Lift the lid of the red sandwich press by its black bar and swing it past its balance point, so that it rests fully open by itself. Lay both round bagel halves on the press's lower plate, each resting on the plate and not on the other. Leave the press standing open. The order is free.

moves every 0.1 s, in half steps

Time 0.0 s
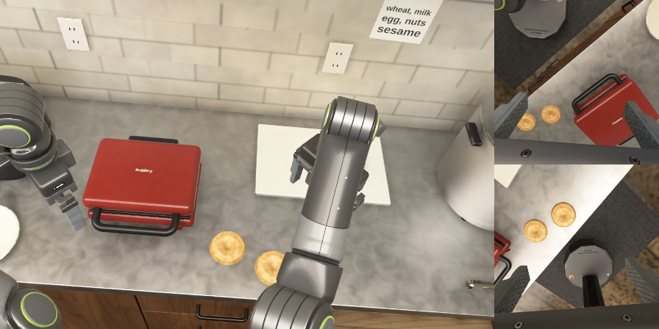C555 R542671353500600500567500426110e521643287 L429667345500600500433500574110e360628328

R497500490 L500498496
hold
L500502500500496500500
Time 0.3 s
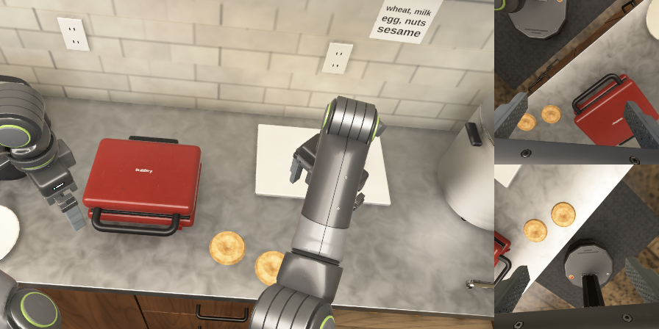C555 R542671353500600500567500426110e521643287 L429667345500600500433500574110e360628328

L503510508500490500500
L505516518502484500500
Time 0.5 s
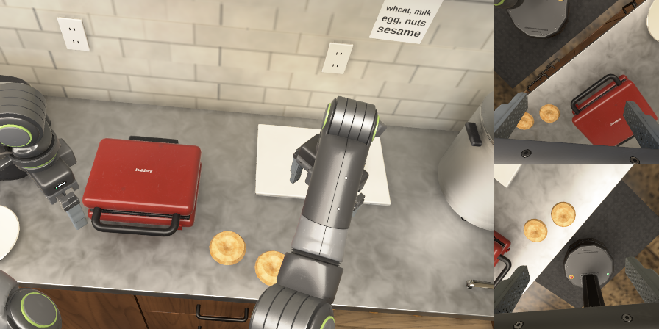C555 R542671352500600500567500426110e521643287 L430668346500600500431500572110e360629330

L508522524502476500500
L508528529500470500500
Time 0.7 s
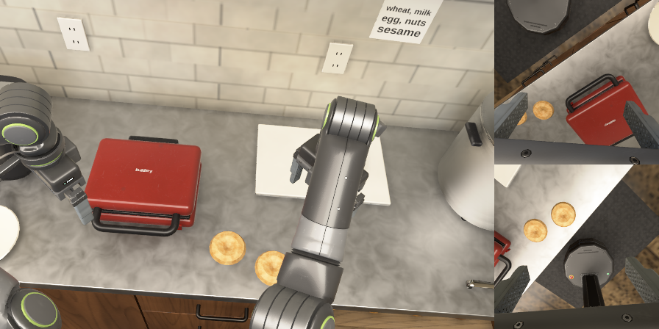C555 R542671353500600500567500426110e521643287 L430670349500600500424500565110e361630333

L511536535500466500500
L513544539502460500500
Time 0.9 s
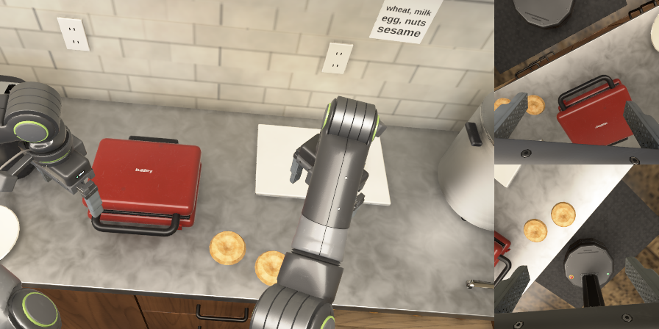C555 R542671353500600500567500426110e521643287 L432674354500600500416500555110e362633338

L513550541502454500500
L515556543502450498500
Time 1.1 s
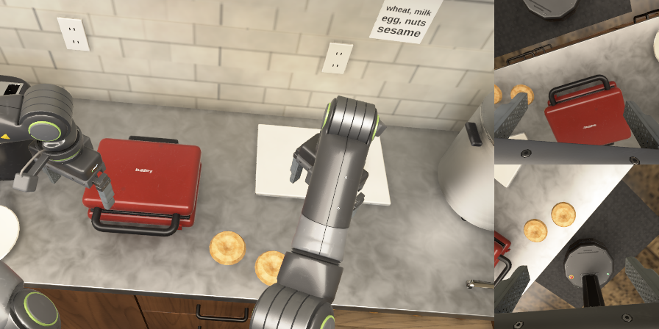C555 R542671353500600500567500426110e521643287 L433680359500600500408500539110e363637344

L515564543502446496500
L515572543502442496500
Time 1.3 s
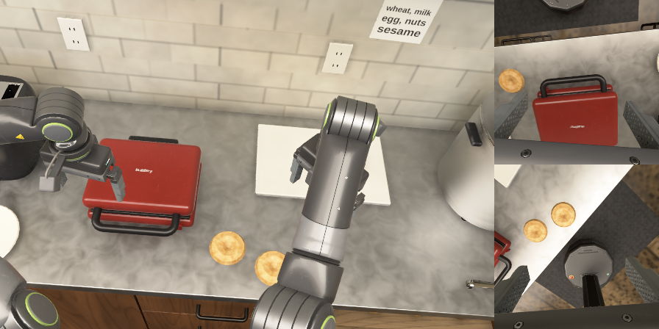C555 R542671353500600500567500426110e521643287 L435687364501600500402501519110e364644351

L517578541502440496500
L517580535500436494500e507564540
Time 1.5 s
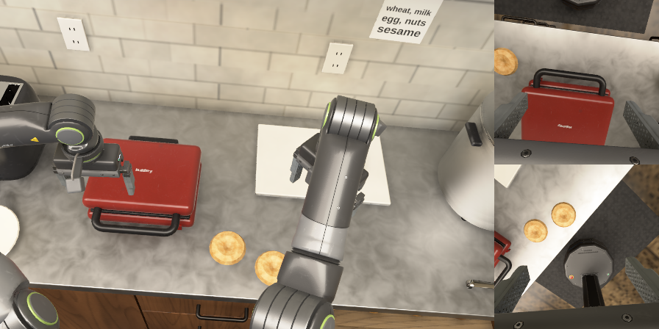C555 R542671353500600500567500426110e521643287 L437697370502600501400502496110e365650355

L514582529500434494500e505588544
L512586525499434492500e503588536
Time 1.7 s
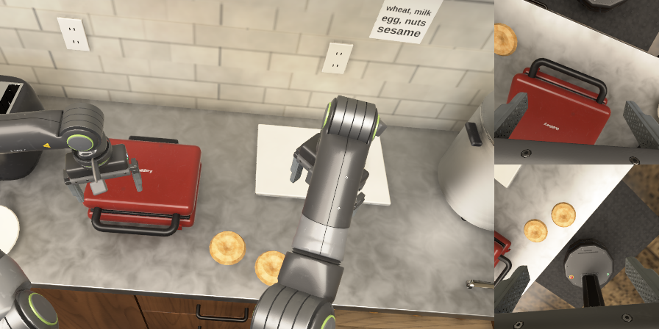C555 R542671353500600500567500426110e521643287 L439706373504600501405504470110e365659360

Re496498500 L512588521497434492500e502586526
L509586515495434492500
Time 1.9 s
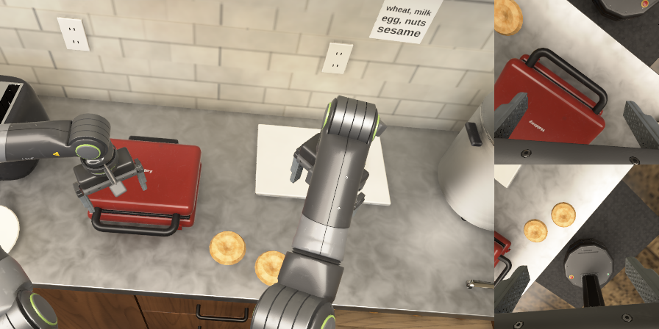C555 R542671353500600499567500426110e521643287 L441716376507600501415506447110e365668363

L507580510495436492500
L506576506495438492500
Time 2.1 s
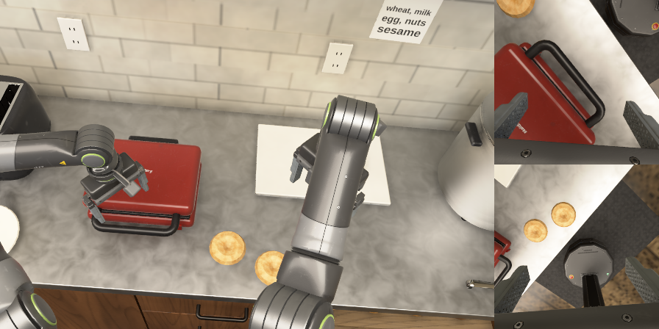C555 R542671353500600499567500426110e521642287 L442726378510600501432507427110e365677364

L506572502495442492500
L504566498495446492500
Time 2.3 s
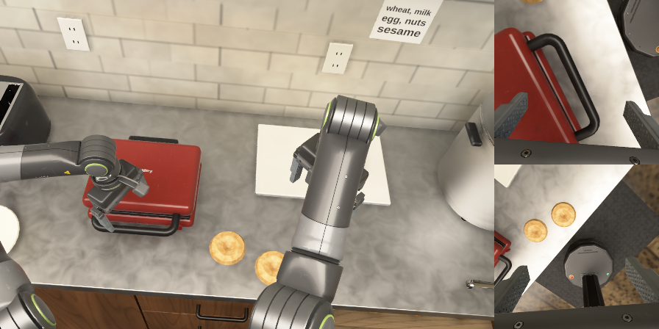C555 R542671353500600500567500426110e521643287 L443735379512599501450507414110e364686364

L502558494496450494500
L500550494496456494500
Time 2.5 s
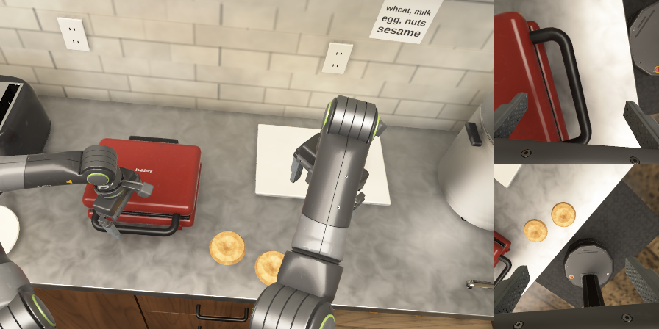C555 R542671353500600500567500426110e521643287 L443742379515599502468506405110e364692363

L500542494496464494500
L499532492496472496500
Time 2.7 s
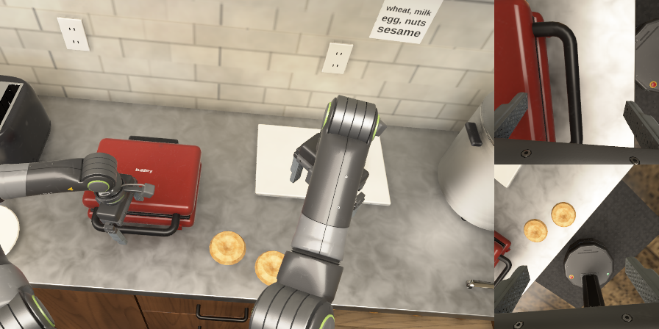C555 R542671353500600500567500426110e521643287 L443747378517599502483505402110e363697362

L499522492498478498500
L500514496500486498500
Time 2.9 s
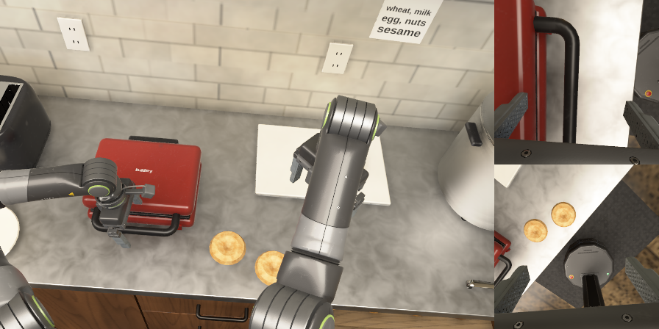C555 R542671353500600500567500426110e521643287 L444750378517598502492504400110e363700361

L500506496500494500500
L498500496500498500500
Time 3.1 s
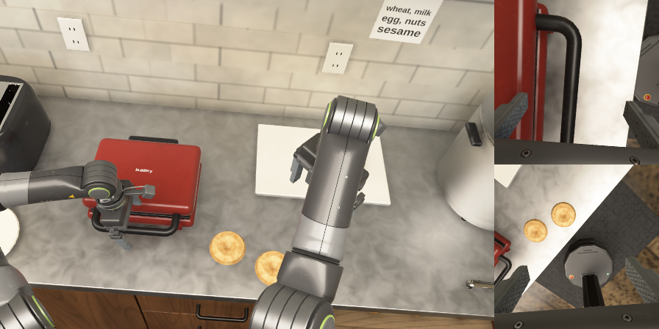C555 R542671353500600500567500426110e521643287 L444751378517598502494503400110e363702361

hold
hold
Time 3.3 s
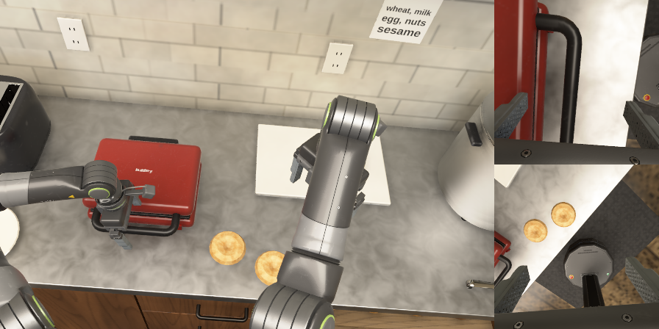C555 R542671353500600500567500426110e521643287 L444751378518598503495504400110e362701361

hold
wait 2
L500496494
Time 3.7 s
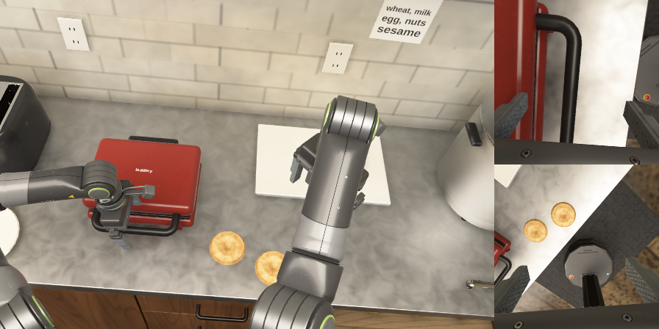C555 R542671353500600500567500426110e521643287 L444751378518598502494503400110e362701361

L498494494
hold
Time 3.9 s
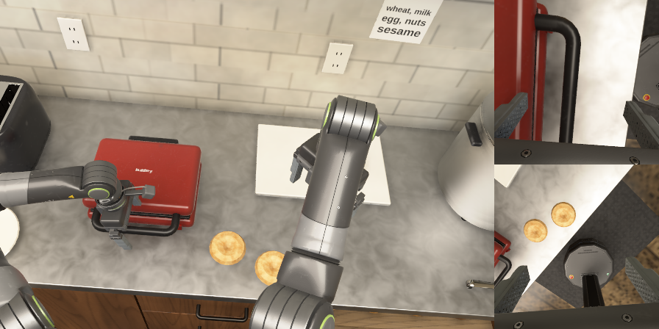C555 R542671353500600499567500426110e521643287 L443750377518598502494503400110e362700361

hold
L502508496500500500460
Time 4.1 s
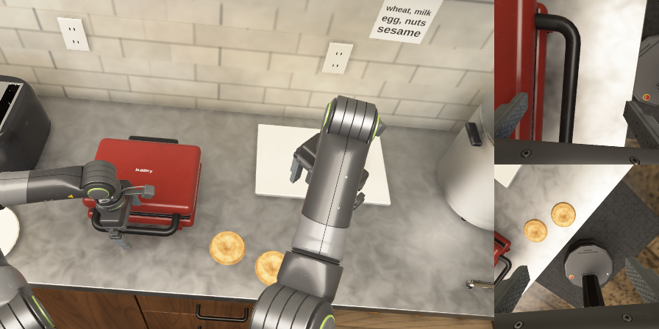C555 R542671353500600500567500426110e521643287 L443750377518598502494503400110e362700361

L504516496500500500460
L504522496500500500460
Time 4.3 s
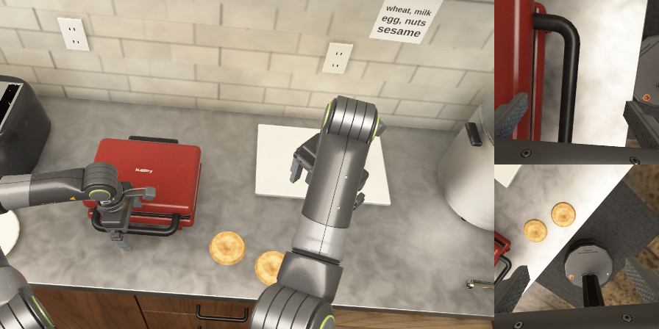C555 R542671353500600500567500426110e521643287 L444752377518598502494503400110e363705360

L504526498
L504532500500500500460
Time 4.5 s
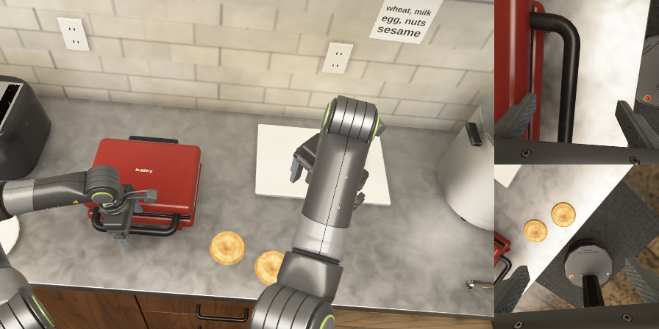C555 R542671353500600500567500426110e521643287 L444755377518598502494503400091e364710359

L504536504500500500461
L507542508
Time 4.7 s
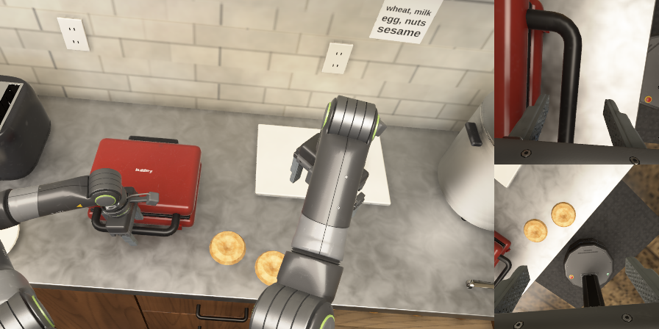C555 R542671353500600500567500426110e521643287 L445760378518598502494503400055e366717357

L509544509
L509536507
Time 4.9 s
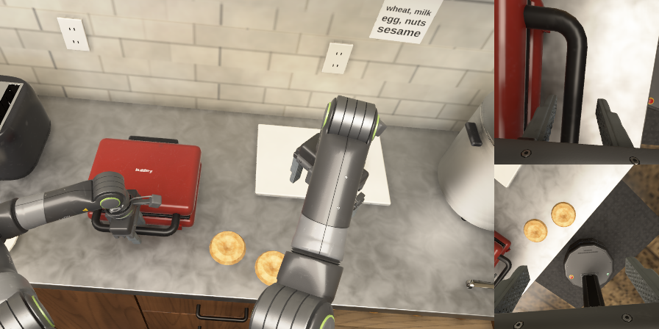C555 R542671353500600500567500426110e521643287 L446765379518598502494503400044e368724355

L506526504
L502512500
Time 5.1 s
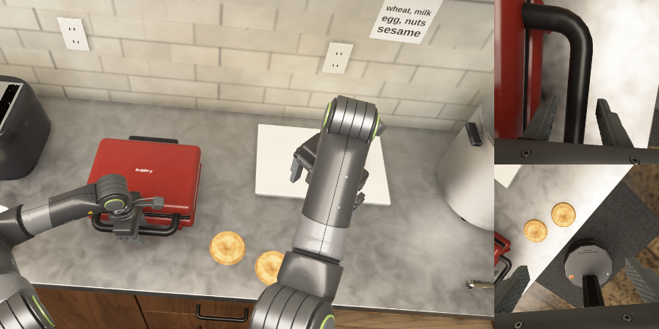C555 R542671353500600499567500426110e521643287 L447769380518598502494503400044e370729353

hold
hold
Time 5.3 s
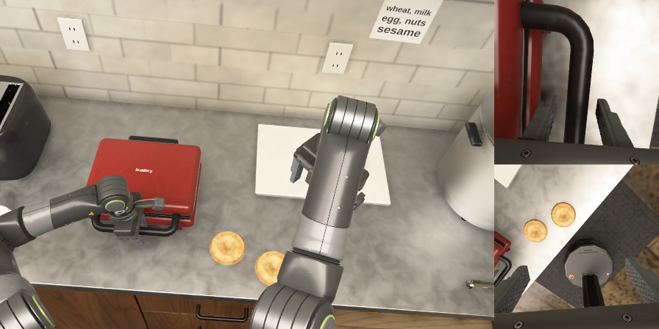C555 R542671353500600500567500426110e521643287 L447769380518598502494503400044e370729353

L500498498502500500472
hold
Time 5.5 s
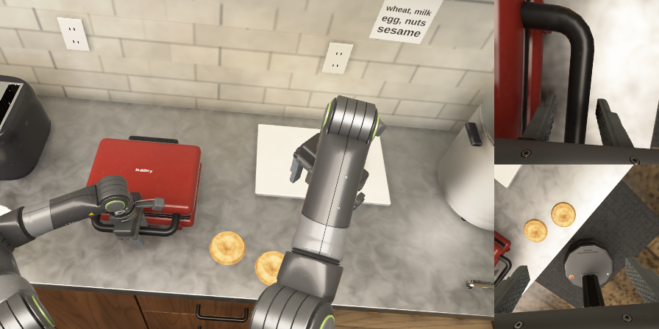C555 R542671353500600500567500426110e521643287 L447769380518598503494504400044e370729353

L500498496
hold
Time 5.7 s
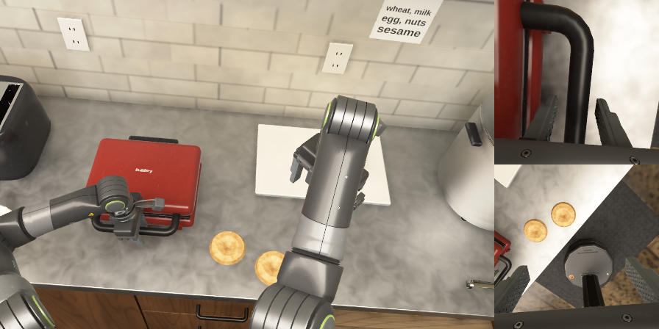C555 R542671353500600500567500426110e521643287 L447769380518598503494504400035e370729353

hold
hold
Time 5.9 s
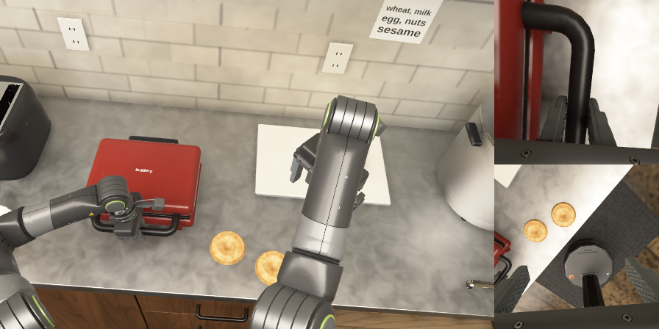C555 R542671353500600499567500426110e521643287 L447769381518598503495504400022e370729353

hold
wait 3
L498486496
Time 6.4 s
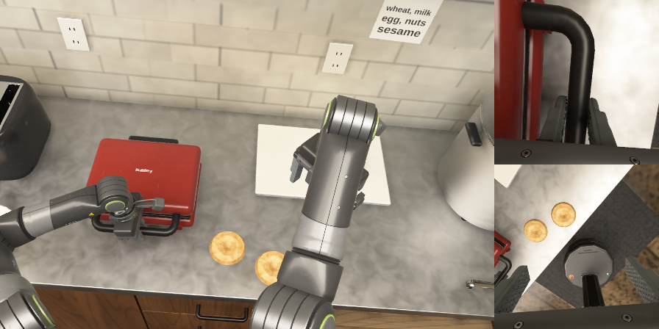C555 R542671353500600499567500426110e521643287 L447769381518598503495504400022e370729353

L498472498504500500500
L500452502508500499500
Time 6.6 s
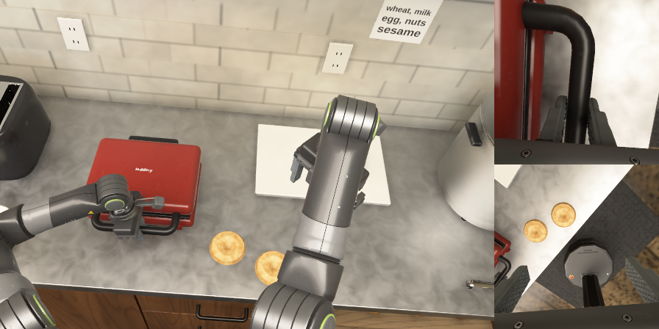C555 R542671353500600499567500426110e521643287 L447767381518598503495504400022e369727354

L500436506510502499500
L501420514512502499500
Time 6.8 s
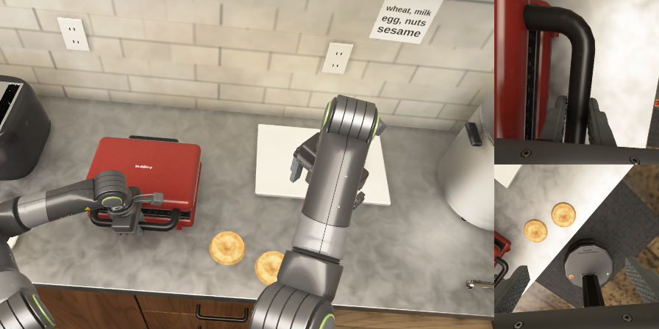C555 R542671353500600499567500426110e521643287 L447760382518598506495507400022e368721357

L502410522514500499500
L500404530516500499500
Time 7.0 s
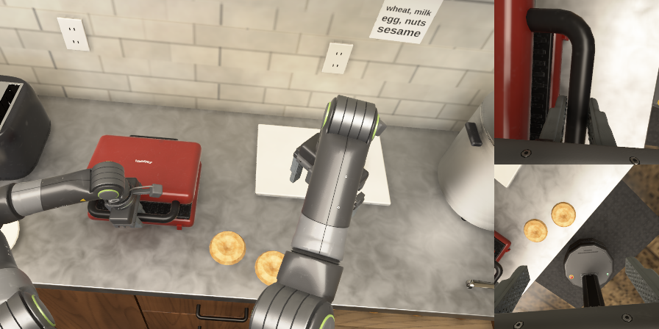C555 R542671353500600500567500426110e521643287 L447751384518598511495512401022e367711361

L501402538516502499500
L501406548518502499500
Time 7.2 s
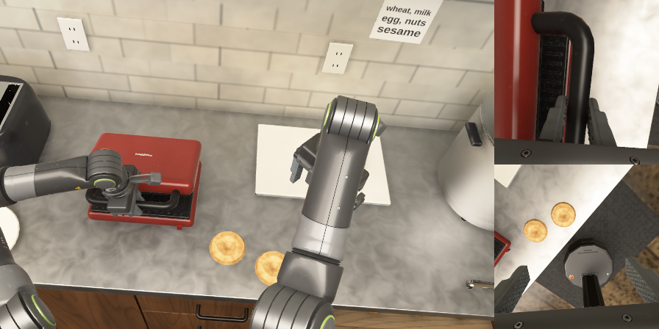C555 R542671353500600500567500426110e521643287 L447741388518597515495517402022e367699364

R497502490 L502410556518500499500
L503414564518500499505
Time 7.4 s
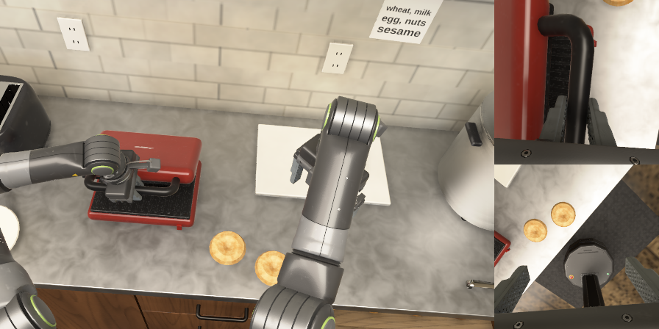C555 R542671352500600500567500426110e521643287 L448731393518596521495523403022e367692366

L503420570518500499500
L503428576518500499500
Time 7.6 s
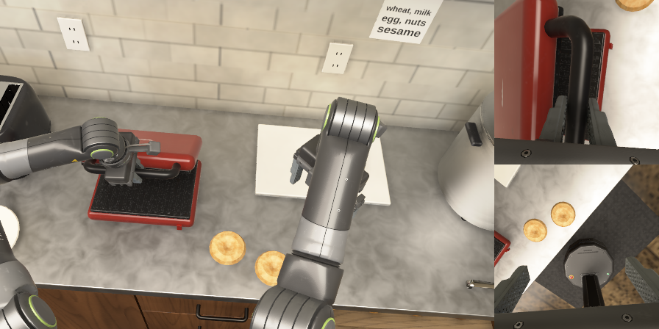C555 R542671352500600500567500426110e521643287 L448721400518595527495528404022e370689368

L504432582518500499500
L504440588518500499500
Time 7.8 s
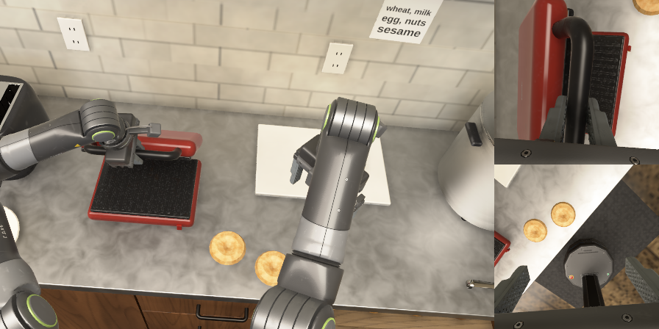C555 R542671352500600500567500426110e521643287 L448713409519593532495534406022e374690370

L504446590516500499500
L504452590516500499500
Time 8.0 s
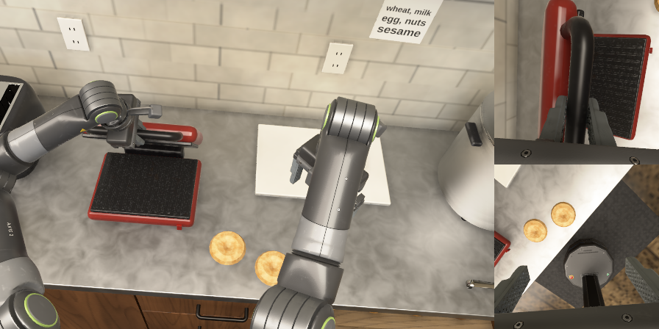C555 R542671352500600500567500426110e521643287 L449707418519591537495539408022e380693373

L505458592516500499500
L505464596518500499500
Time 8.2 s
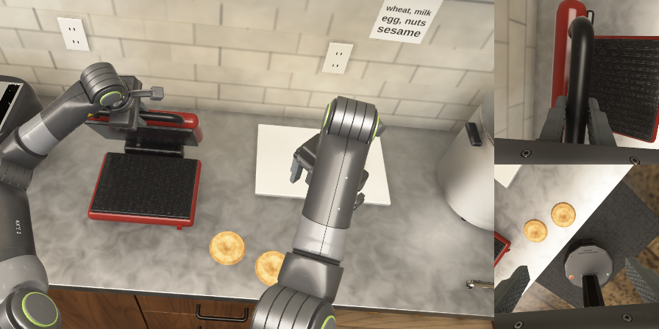C555 R542671353500600500567500426110e521643287 L449702429520589542495543410022e386695376

L507470596518500499500
L507478596518500499500
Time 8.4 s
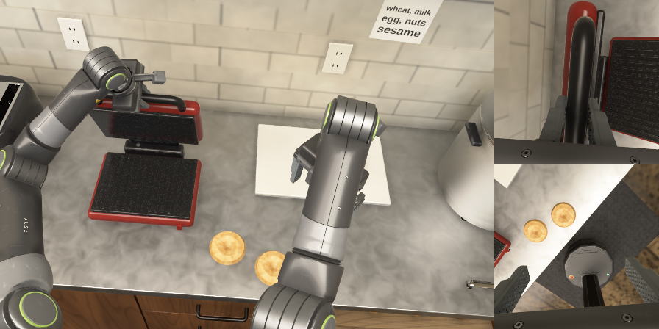C555 R542671353500600500567500426110e521643287 L450699440520586547495549413022e393696379

L507482596518500499500
L504490588516498499500
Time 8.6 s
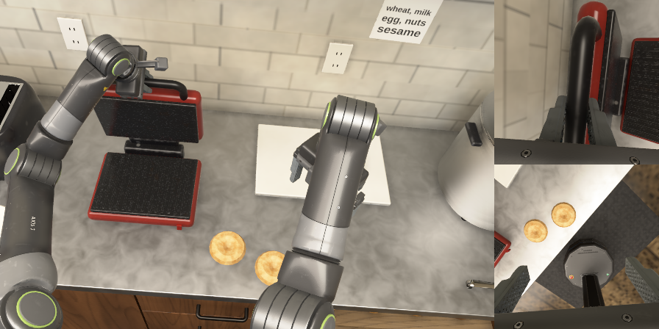C555 R542671353500600500567500426110e521643287 L451697451521583552495554416022e400696380

L505494576514498499500
L504498560512500501500
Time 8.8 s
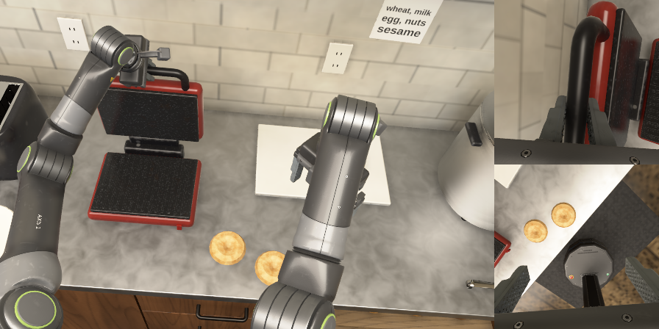C555 R542671353500600499567500426110e521643287 L451696460521581555495557418022e405696382

L503500548510500499500
L503502540508498499500
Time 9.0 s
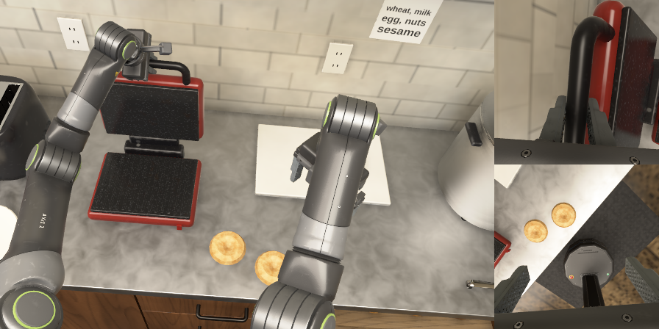C555 R542671353500600499567500426110e521643287 L451696466521579558495560420022e409695382

L503504538508498499500
L502504530508500499500
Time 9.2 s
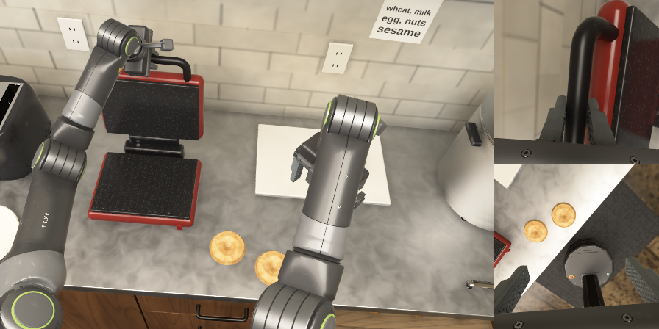C555 R542671353500600500567500426110e521643287 L452697471521578559495561421022e412694383

L501502520506500500500
L501502508
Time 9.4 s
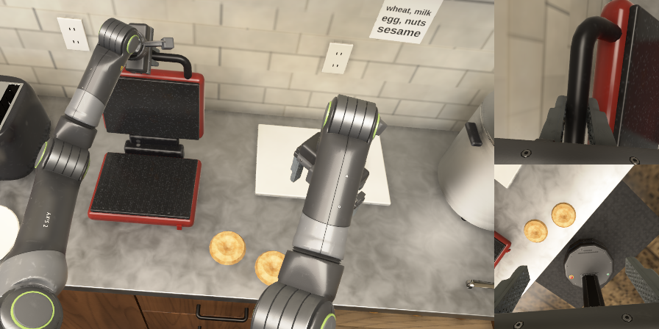C555 R542671353500600500567500426110e521643287 L452697474521576561495563422022e413693383

hold
hold
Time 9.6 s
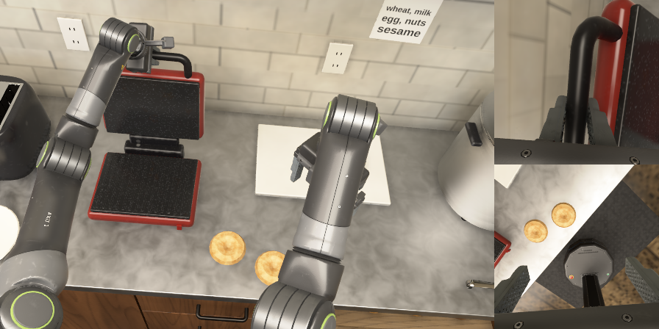C555 R542671353500600500567500426110e521643287 L452697474521576561495563423022e414693383

L500498494502498500524
hold
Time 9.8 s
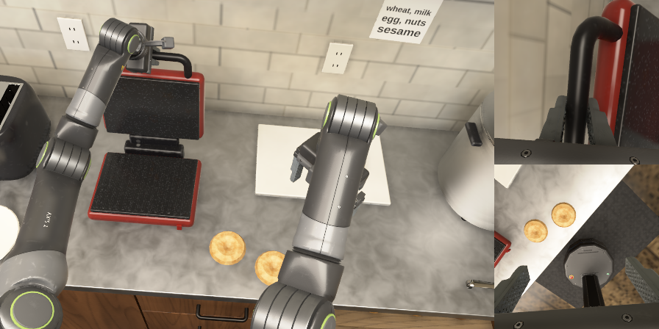C555 R542671353500600500567500426110e521643287 L452697474521576561496564423022e414694383

hold
hold
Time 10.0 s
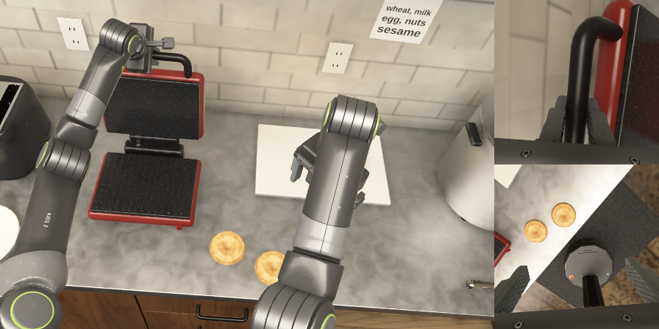C555 R542671353500600500567500426110e521643287 L452697474521576562496564423027e414694383

hold
hold
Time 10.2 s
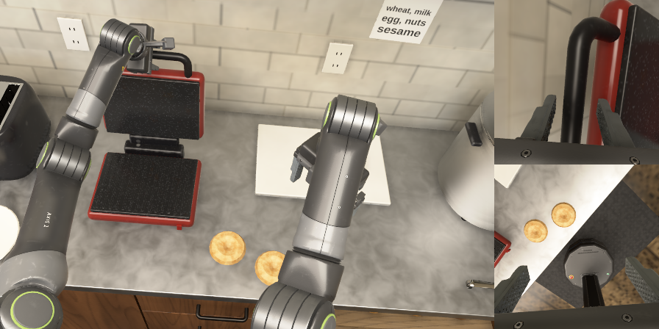C555 R542671353500600500567500426110e521643287 L452698474521576562496564423046e414694383

L500494494
L497486486
